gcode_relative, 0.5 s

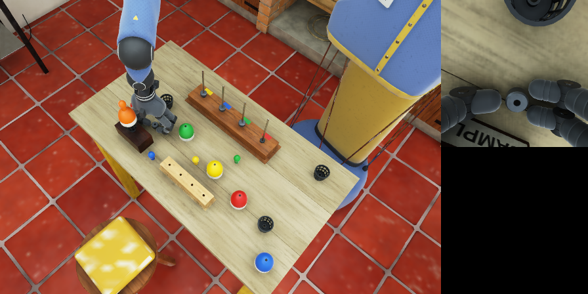R 782 -319 2, 0 0 -100, -58 81 0, 26, tips 0 -25 159, 15 24 160, -15 24 160. Base. Camera 981 293 992, -30 -36 -88, -80 60 2

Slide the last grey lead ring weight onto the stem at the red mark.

G91 G1 X-0.6 Y0.2 Z-0.3 A0.0 B0.0 C0.0 S15.4
M100 (thumb) 0.0 5.7 -0.1
M100 (index) 0.0 -4.8 -0.1
M100 (middle) 0.0 -4.1 -0.1
